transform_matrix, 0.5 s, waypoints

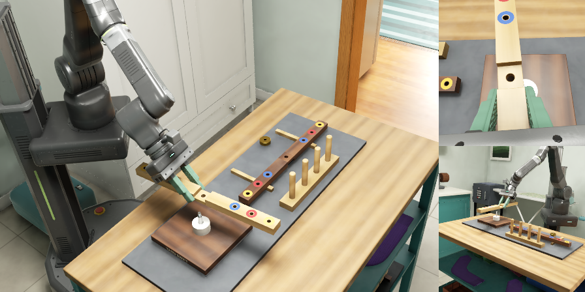R 399 -503 137, 52 -39 -76, -60 -80 -1, 32. Camera 485 -1423 1013, -1 78 -63, 100 -4 -8
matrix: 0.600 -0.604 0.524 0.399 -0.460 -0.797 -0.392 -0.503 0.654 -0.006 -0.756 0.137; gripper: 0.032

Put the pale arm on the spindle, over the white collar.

matrix: 0.560 -0.672 0.484 0.388 -0.509 -0.740 -0.440 -0.517 0.654 0.000 -0.756 0.115; gripper: 0.000
